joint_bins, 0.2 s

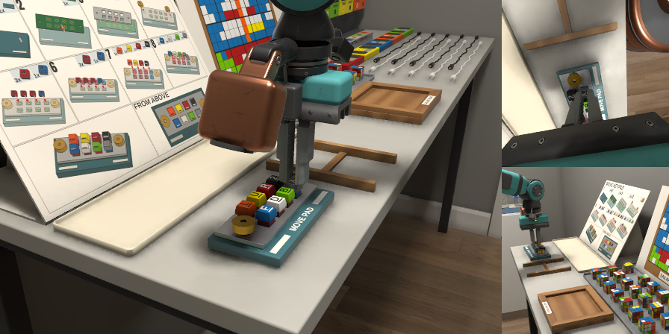R joints -51 1 110 1 68 -65, 425 464 52, -1 2 -100, -90 -44 0, 9. Camera 20 819 293, 74 -54 -40, -59 -81 -1

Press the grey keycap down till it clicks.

128 129 131 128 124 128 22
